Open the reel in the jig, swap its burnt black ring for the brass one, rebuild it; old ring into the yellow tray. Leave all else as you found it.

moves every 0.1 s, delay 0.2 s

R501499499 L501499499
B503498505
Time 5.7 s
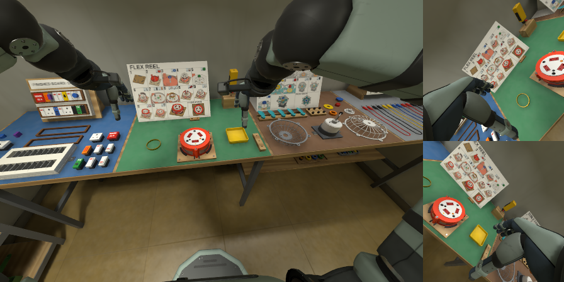C546 R522560336500600499496501600081t513490603i518589604m503590605r489590602e575512270 L434559344500600500505500400081t513510603i518411604m503411605r489410602e406520261

B510492516
L501500500 B519485531
R502502502 B528478546
B535473558
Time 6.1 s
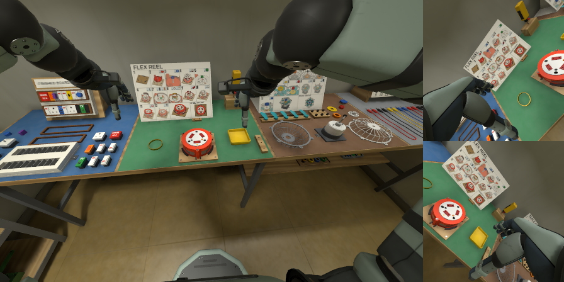C546 R523560337500600500496500600081t513490603i518589604m503590605r489590602e575512269 L434559345500600500505500400081t513510603i518411604m503411605r489410602e406520263

B540470566
B542469569
B543468569
B540471565
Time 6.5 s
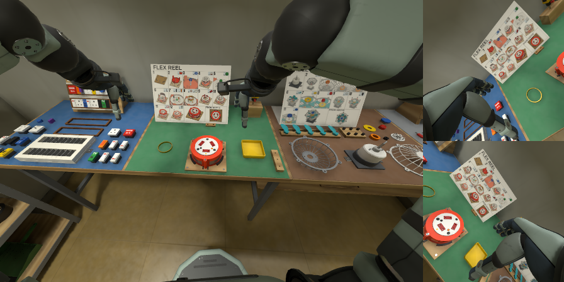C546 R522561337500600499496501600081t513490603i518589604m503590605r489590602e574512266 L434560345499600500505500400081t513510603i518411604m503411605r489410602e405520262

B534475556
B526480544
B518486530
B508493514
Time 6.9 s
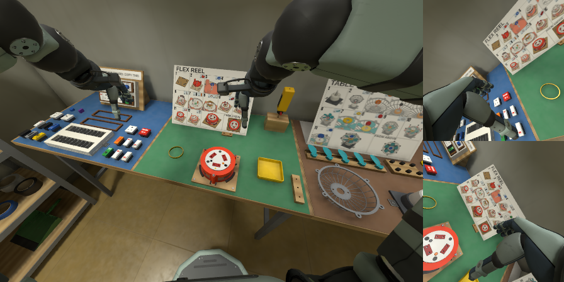C546 R522561336500600499496501600081t513490603i518589604m503590605r489590602e574512266 L434560344499600499504499400081t513510603i518411604m503411605r489410602e405520261

hold
hold
hold
hold
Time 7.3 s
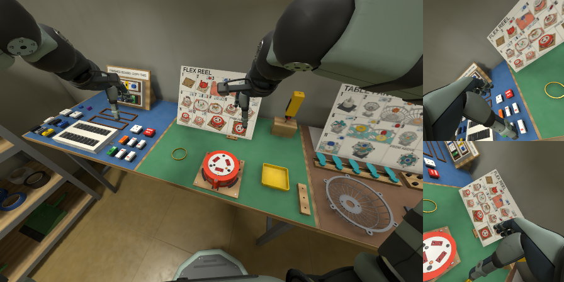C546 R522560336500600499496501600081t513490603i518589604m503590605r489590602e575512269 L434559344500600500504500400081t513510603i518411604m503411605r489410602e405520261

hold
hold
hold
hold
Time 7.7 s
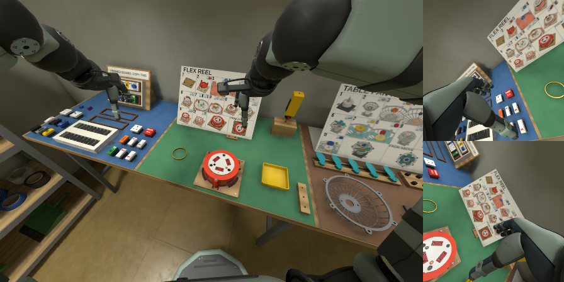C546 R522561336500600499496501600081t513490603i518589604m503590605r489590602e575512270 L434560345500600499505499400081t513510603i518411604m503411605r489410602e406520261

hold
hold
Lt509494502i500496498m500498500
Lt536473499i502487494m500491498r500496499
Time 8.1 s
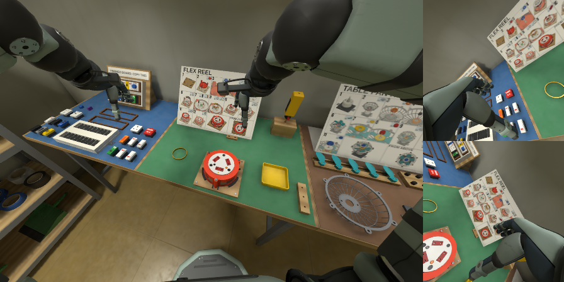C546 R522560336500600499496501600081t513490603i518589604m503590605r489590602e575512270 L434559344500600500505500400081t513510603i518411604m503411605r489410602e406520262

Lt550447486i503476485m500478494r499490496
Lt538428469i504474481m500471487r497477487
Lt501427460i503480483m500476487r496475483
Lt486452472i502489489m500486490
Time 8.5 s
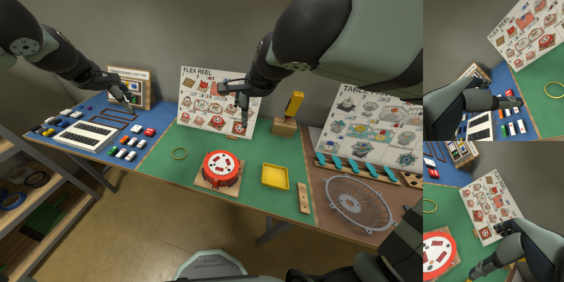C546 R522560336500600499496501600081t513490603i518589604m503590605r489590602e575512270 L434559344500600500505500400069t557476598i520395596m503395602r489403600e406520262

Lt486478486i501497497m500493494
Lt493495498i498506506m500498499r499496497
Lt495507506i493528520m500522512r500512510
Lt491519510i492555523m500567510r503552517
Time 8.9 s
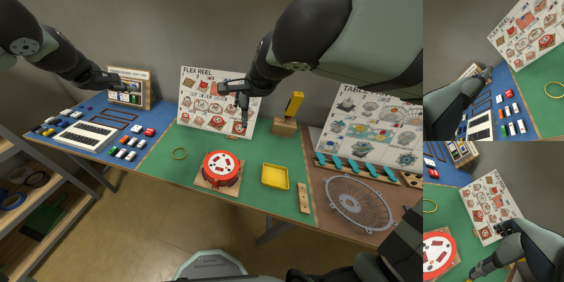C546 R522560336500600499496501600081t513490603i518589604m503590605r489590602e575512270 L434559344500600500505500400026t552416564i522381584m503375589r485381584e406520262

Lt483530507i495563515m502583479r506581492
Lt474537498i499548503m502561462r506568462
Lt477530494i500525498m502524467r504534459
hold
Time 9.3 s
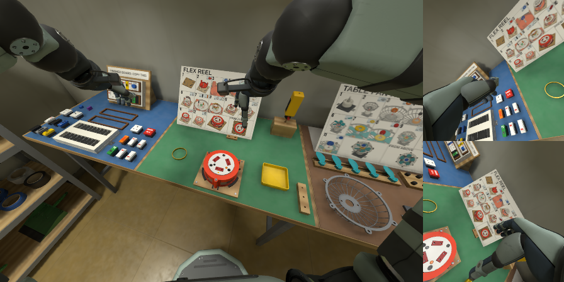C546 R522560336500600499496501600081t513490603i518589604m503590605r489590602e575512270 L434559344500600500505500400000t537438574i514440608m504453588r489449592e406520262

Lt495507498i500504499m500501494r500501494
Lt497503498i500505499m500500496r500500495
Rm500497500
Ri498500500m500480498r500487501
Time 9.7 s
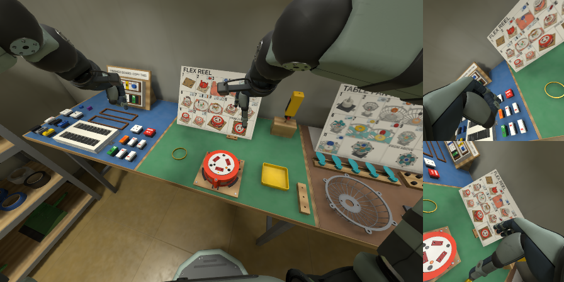C546 R522560336500600499496501600081t513490603i518589604m503590605r489590602e575512270 L434559344500600500505500400000t519462569i514456606m505464564r491467559e406520262

Ri496500500m501457483r500463494 Li500501500
Ri496500500m502453463r502448471
Ri497500500m501471463r502459456
Rm501489477r502483464
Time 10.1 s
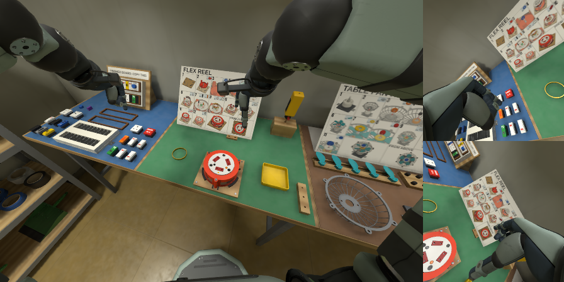C546 R522560336500600499496501600070t513490603i515589604m504556596r489563600e575512270 L434559344500600500505500400000t517463567i514460604m505463562r491466555e406520262

Rr501496483
Rm500499496r500499494
R500501499t500501500i500499500r500500496 L501500499
R498514497500498500500t500502501i500498501 L510506497502508499500
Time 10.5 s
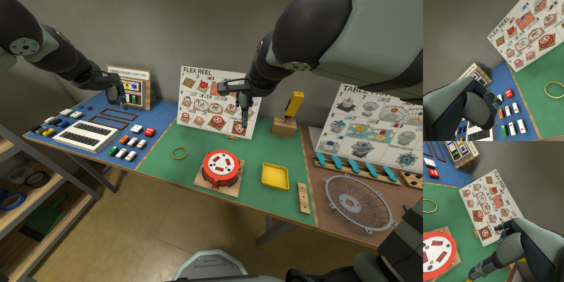C546 R522560336500600499496501600061t513489603i513589604m505536565r492534559e575512270 L434559344500600500505500400000t517463567i514460605m505463562r491466555e406520262

R496531495500496500500t500520504i500480504m500500497r500500497 L521513495505517497500
R494540493500496500500t500506501i500495501m500500499r500500499 L526517493507521495500
R493541493501496500500t500512502i500489502m500500499r500500499 L527517493507522495500
R493541493501495500500t500493498i500507498m500500501r500500501 L527517492507522495500
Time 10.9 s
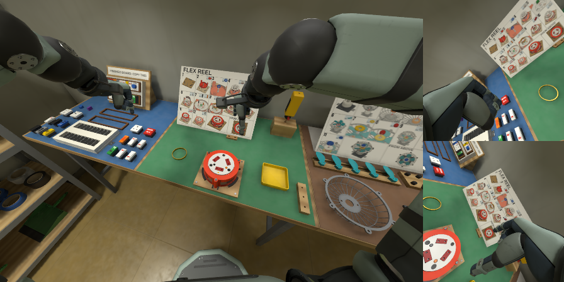C546 R521569335500600499492501600046t513499606i513578607m505537562r491534555e576513272 L440563344503600504488504401000t517463567i514460605m505463562r491466555e402522261

R494542493500495501500t500497498i500502497 L528517493507523495500
R494541494500495501500t500498496i500501495e501515519 L527517493507522495500
R494540494500495500500t500503495i500497494e498515520 L527517494507522495500
R495533495500496500500t500504494i500497494e496512516 L527517494506522495500
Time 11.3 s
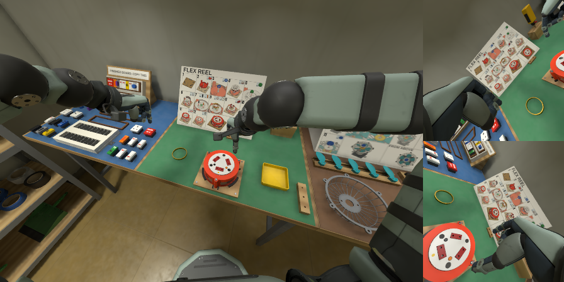C546 R518588332500600500485500599047t513498605i513579605m505537562r492534556e578518278 L452571341513599512457516411000t517463567i514460605m505463562r491466555e393531260

R497524496t500504494i500497494e497509512 L527517494506522495500
R498514496501499500500t500506496i500496499 L527518493507522495500
R499505498501499500500t500515499i501485498m500500498r500500498 L527518493507522495500
Rt500501497i500499498m501500500r500500499 L527518494507523495500
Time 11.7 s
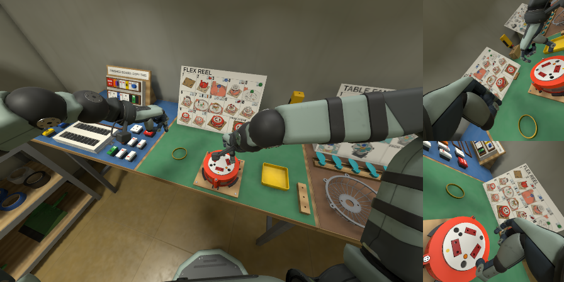C546 R516601331500600500481500598039t513504598i513574597m505537562r492534556e577523284 L464579338524596515432528432000t517463567i514460605m505463562r491466555e388539262

R501500499t500507499i500493498m500500499r500500499 L529518495507523495500
Rt501514496i501487496m500500497r500500498 L533520495506521494500
Rt499495499i499505499m500500501r500500501 L539522495505520493500
L543522495504517493500e518517533
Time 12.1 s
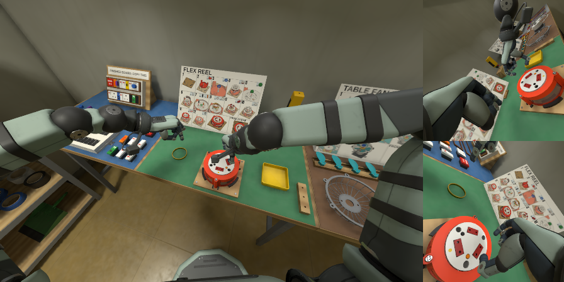C546 R515602330500600500480500598027t513512596i513566596m505537561r492534555e577524285 L477587336536592514416539462000t517463567i514460605m505463562r491466555e389546269

L545521496503513493500e520518533
Rt500495500i500505500 L542523497502510493500e522518531
L536525498502508494500e520519526
L522522498501505497500
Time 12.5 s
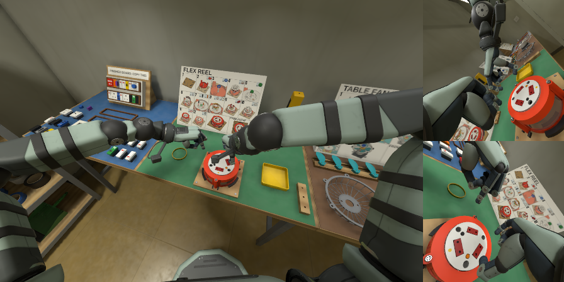C546 R515602330500600500480500598035t512507595i512572595m505537563r492534556e577524285 L495597334548587508414549484000t517463567i514460605m505463562r491466555e396552282

L508517498
L502510498
L500505499
hold
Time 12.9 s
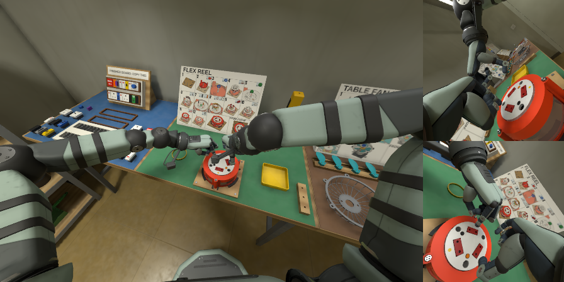C546 R515602330500600500480500598036t512506595i513573595m505537563r491534556e576523285 L503605333552585506416553490000t517463567i514460605m505463562r491466555e402558289

hold
L500499499
hold
hold
hold
